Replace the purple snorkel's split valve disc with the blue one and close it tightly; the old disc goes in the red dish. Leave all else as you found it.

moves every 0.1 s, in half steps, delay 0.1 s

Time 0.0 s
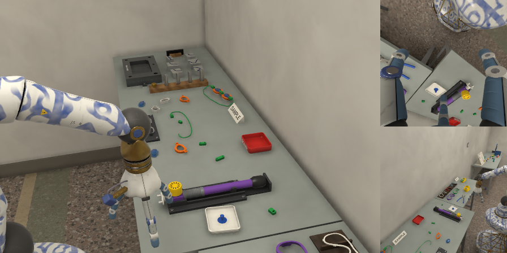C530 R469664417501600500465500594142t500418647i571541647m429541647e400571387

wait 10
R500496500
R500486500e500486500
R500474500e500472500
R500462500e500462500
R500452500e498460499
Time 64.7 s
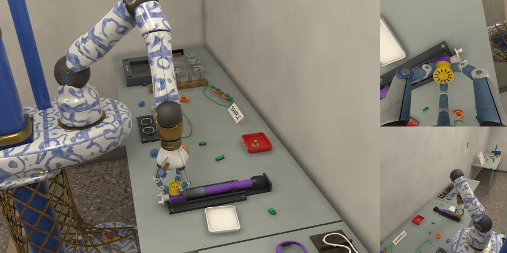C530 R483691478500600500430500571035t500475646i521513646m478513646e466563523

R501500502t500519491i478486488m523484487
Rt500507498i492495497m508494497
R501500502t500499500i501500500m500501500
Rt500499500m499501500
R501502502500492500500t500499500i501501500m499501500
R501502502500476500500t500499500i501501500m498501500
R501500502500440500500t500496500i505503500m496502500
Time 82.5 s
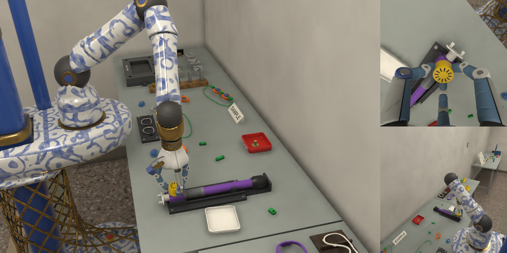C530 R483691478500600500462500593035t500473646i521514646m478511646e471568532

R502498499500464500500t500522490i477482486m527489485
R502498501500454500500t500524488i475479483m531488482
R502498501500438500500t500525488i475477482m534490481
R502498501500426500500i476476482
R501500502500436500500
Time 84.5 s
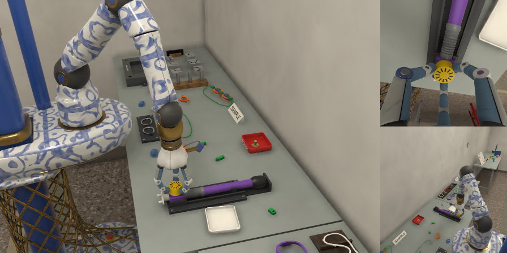C530 R483691478500600500502500400035t500475645i523515646m479512646e456558509

R505500503502388499500
R505500503502388499500
R506500505500386500500
R504500505500388500500
R504500505502388499500i472478481m530486482e473502464
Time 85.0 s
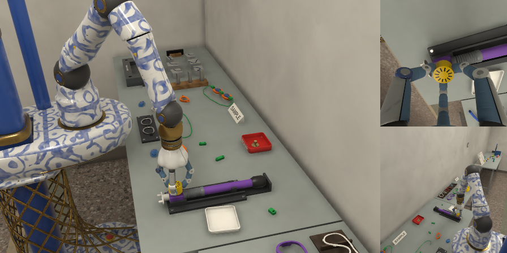C530 R483691478500600499589500455035t500474646i522514646m479511646e451557502

R503500503502388499500
R501500504502388499500
R501500504502388499500m528487483
R501500504502388499500
R501500504502386499500
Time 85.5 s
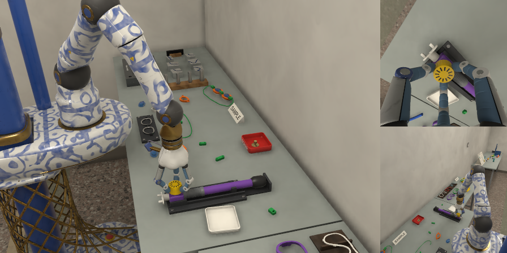C530 R483691478500600500583500556035t500474646i523513646m480512645e444558493

R499500504502388499500
R499500502502388499500
R499500502500388500500
R499498502502388499500
R501498502502390499500
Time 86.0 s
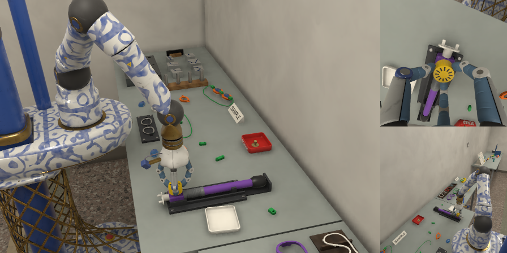C530 R483691478500600500489500599035t500474646i524513646m481512645e438561484

R500500500501390498500
R500500500501402498500
R501498502501420498500
R502498501499444498500t501525488m526485484e484512480
R502500501499466498500
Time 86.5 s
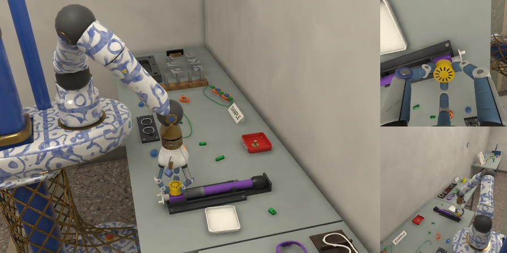C530 R483690478500600500416500554035t500474646i525513646m482513645e432565477

R502500501502484499500
hold
hold
R499500496499502498500t501519492i475484487m519488490
R498500492499504498500t500507498i491494497m507496497
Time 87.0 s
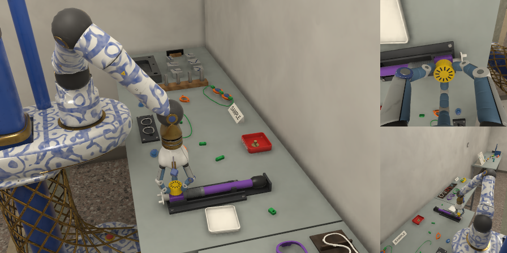C530 R483691478500600500410500543035t500474646i525513646m482513645e430567474

R498500494500512500500t500499500i501500500m500501500
R499500496500526500500i501501500m500501500
R499502498500562500500t500499500i502501500m499501500
R498502501500598500500t500498500i502501500m499500500
R500500500501614502500t500495500i504502500m495501500
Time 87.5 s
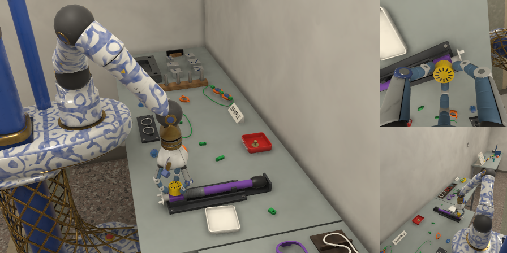C530 R483691478500600500430500572040t500471646i527514647m479516646e431565476

R500498500501616502500t500494500i502502500m492501500
R500500500499616502500t500497500i501502500m492502500
R500500500498616501500m496501500
R500500500500616500500i500501500
R500498500501616502500
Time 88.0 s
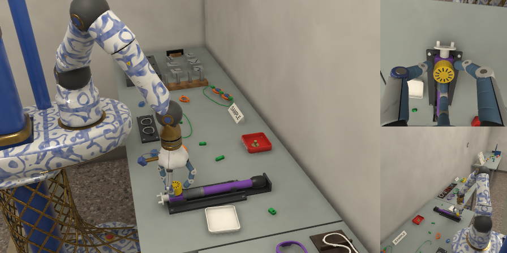C530 R483691478500600500533500594051t500466646i529516647m471517646e439560486

R501498502501616502500
R501500502498616501500
R500500500498616501500
R500500500500614500500
R500500500501614502500
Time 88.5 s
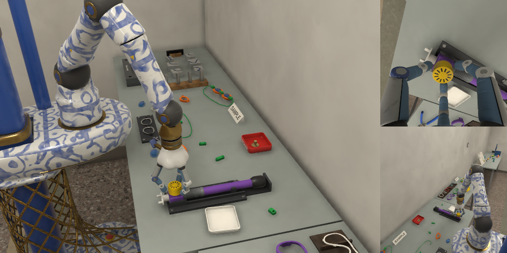C530 R483691478500600500599500511051t500467646i529516647m471517646e446558495

R500500500501616502500
R500500500500616500500
R498498501498616501500e516500526
R499498502498616501500
R501500502500614500500
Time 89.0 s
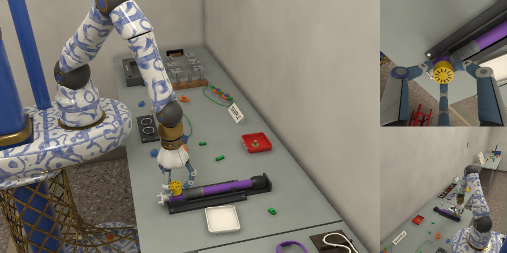C530 R483690478500600500554500416051t500467646i529516647m471517646e451557503

R500500500500614500500
R499500498500612500500t500502500i497499500m501499500
R500500500500596500500t500505500i496498500m503498500
R500500500498576501500i496498500
R500500500499542502500t500505500i496497500m503498500
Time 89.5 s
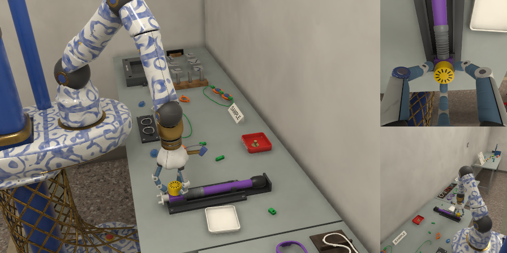C530 R483690478501600500457500410046t500470646i526515647m473516646e457558511

R501500502500504500500t500505500i496497500m503498500
R500500500500454500500t500505500i496497500m503498500
R500500500500412500500t500505500i499500500m499500500
R500500500502394499500t500505498i493496497m506497498
R499498498502392499500t500514493i481489490m519490491
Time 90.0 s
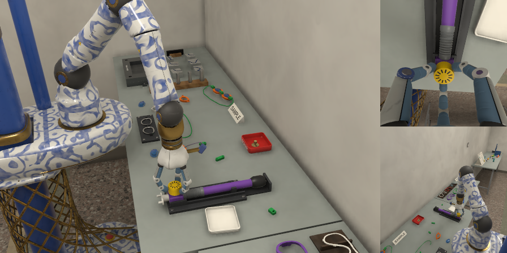C530 R483691478500600500489500401039t500475647i523514647m474514646e457558510

R499498498500396500500t500522488i471482481m531484483
R500498500500396500500t500524488i469482480m532483482
R500498500502396499500m531484482
R499498498501394498500t500522489
R499500498499394498500
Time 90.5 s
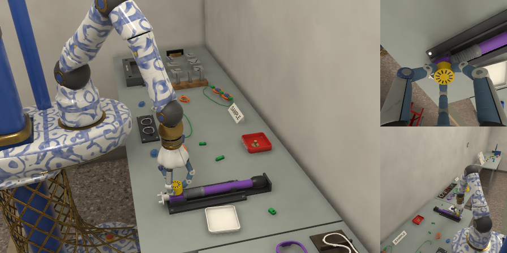C530 R483690478500600500579500438035t500477645i522512646m476513646e451557502

R500500500500396500500
R502498499500396500500
R502498499500394500500
R502500499500394500500
R502500499502396499500
